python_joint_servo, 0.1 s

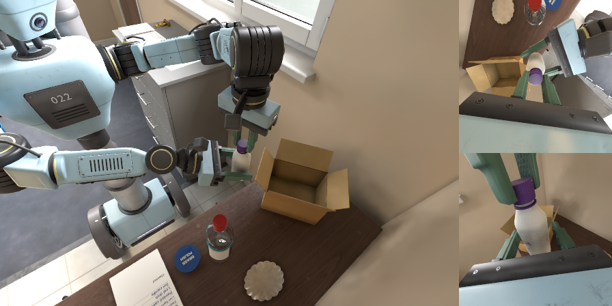R joints 91 -17 -100 53 -129 10 -133, 545 327 287, 45 85 -25, 88 -47 1, 64. L joints 112 37 -92 61 100 -109 -45, 540 318 373, 0 1 -100, -94 -34 0, 26. Torso joints 277. Camera 777 94 722, -51 39 -77, 58 82 4
right.servo_j([1.585, -0.293, -1.740, 0.933, -2.257, 0.182, -2.322])
right.gripper.move(0.064)
left.servo_j([1.963, 0.645, -1.604, 1.061, 1.742, -1.908, -0.785])
left.gripper.move(0.026)
torso.move(0.277)

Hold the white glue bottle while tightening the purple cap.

right.servo_j([1.595, -0.308, -1.761, 0.909, -2.227, 0.168, -2.327])
left.gripper.move(0.000)
